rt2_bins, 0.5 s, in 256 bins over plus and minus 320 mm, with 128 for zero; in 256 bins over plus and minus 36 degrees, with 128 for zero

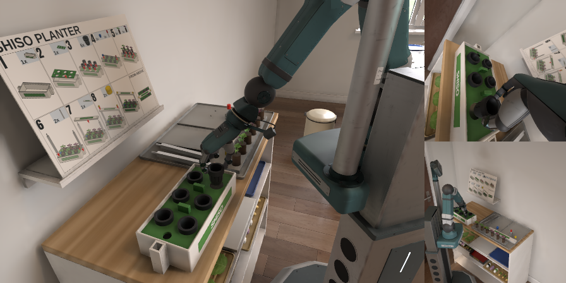R 112 437 988, 17 2 -98, -10 100 0, 27, tips 15 18 124, 15 74 125, 6 44 63. Base. Camera -497 587 1438, 84 -20 -51, -25 -97 -4

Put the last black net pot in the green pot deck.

0 128 128 126 128 128 128 224 128 128 128 128 128 128 128 128 128 128 128 128
